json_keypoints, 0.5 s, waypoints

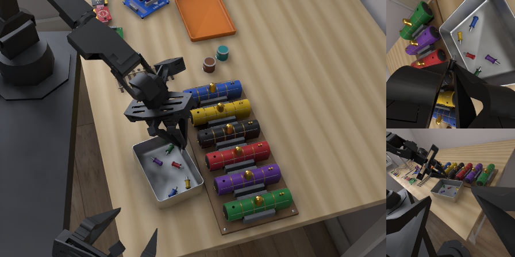R 334 -54 166, 49 79 -36, 83 -55 -6, 66. L 425 152 81, 48 -29 -83, -75 36 -55, 10. Camera 373 -317 836, 9 55 -83, 100 -8 5
{"right": {"points": [274.3, -149.3, 209.4, 297.7, -30.8, 168.8, 369.4, -77.9, 163.5]}, "left": {"points": [368.3, 186.6, 180.6, 414.1, 157.6, 72.5, 436.7, 146.6, 89.2]}}

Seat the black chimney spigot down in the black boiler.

{"right": {"points": [274.4, -149.1, 209.6, 297.8, -30.6, 168.9, 369.6, -77.8, 163.7]}, "left": {"points": [367.5, 177.7, 173.2, 449.1, 181.6, 84.3, 456.9, 159.4, 94.2]}}
